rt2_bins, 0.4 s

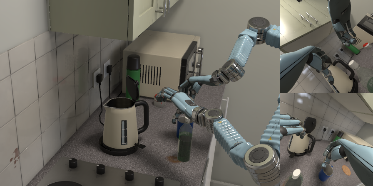R 474 138 235, 3 24 -97, 99 -15 -1, 34, tips 16 64 127, 25 114 127, 7 115 128, -11 115 123, -28 118 106. L 469 281 242, 60 4 -80, -78 25 -57, 85, tips 16 -38 127, 25 -140 128, 7 -140 127, -11 -141 122, -28 -143 106. Camera -345 1412 943, 59 -69 -41, -75 -66 4

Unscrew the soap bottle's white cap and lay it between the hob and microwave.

0 95 175 135 93 132 122 175 128 128 128 128 128 128 128 128 128 128 128 128 128 128 128 103 131 107 71 134 127 53 128 128 128 128 128 128 128 128 128 128 128 128 128 128 128
